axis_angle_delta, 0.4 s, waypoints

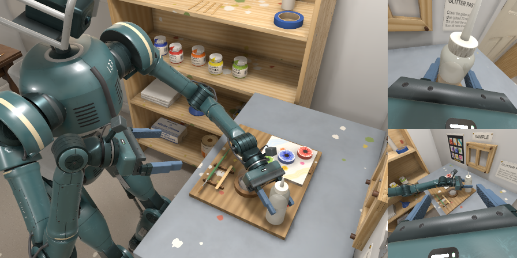R 397 -78 1170, 51 77 -38, 84 -54 3, 110. L 646 92 916, 79 -50 -34, -53 -85 0, 52. Base. Camera 753 -504 1726, -40 62 -67, 85 52 -3

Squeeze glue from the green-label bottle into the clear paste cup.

left position: 0.0 0.0 -0.1; gripper: 7.6
base: 0.0 0.0 0.0
